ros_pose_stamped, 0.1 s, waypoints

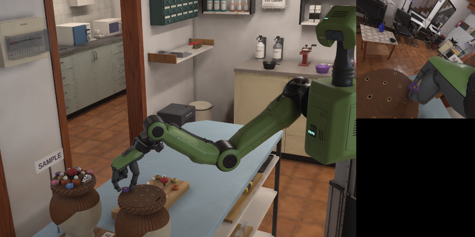R 708 -208 1065, 3 -1 -100, 99 -12 3, 12, tips 16 29 124, 15 67 125, 6 45 63, -10 43 56. Base. Camera 979 1012 1734, -33 -88 -33, -93 36 -3
pose: {position: {x: 0.7083, y: -0.2077, z: 1.0646}, orientation: {x: 0.749, y: 0.662, z: 0.007, w: 0.014}}
gripper: {position: 0.0123}
thumb: {thumb_x: 0.0155, thumb_y: 0.0286, thumb_z: 0.1235}
index: {index_x: 0.0151, index_y: 0.0669, index_z: 0.1249}
middle: {middle_x: 0.0063, middle_y: 0.0449, middle_z: 0.0632}
ring: {ring_x: -0.0101, ring_y: 0.0430, ring_z: 0.0558}
base: {forward: 0.0000, left: 0.0000, turn_left: 0.000}

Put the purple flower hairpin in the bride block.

pose: {position: {x: 0.7074, y: -0.2081, z: 1.0764}, orientation: {x: 0.749, y: 0.662, z: 0.008, w: 0.014}}
gripper: {position: 0.0388}
thumb: {thumb_x: 0.0155, thumb_y: 0.0056, thumb_z: 0.1235}
index: {index_x: 0.0151, index_y: 0.0819, index_z: 0.1249}
middle: {middle_x: 0.0063, middle_y: 0.0429, middle_z: 0.0712}
ring: {ring_x: -0.0101, ring_y: 0.0419, ring_z: 0.0618}
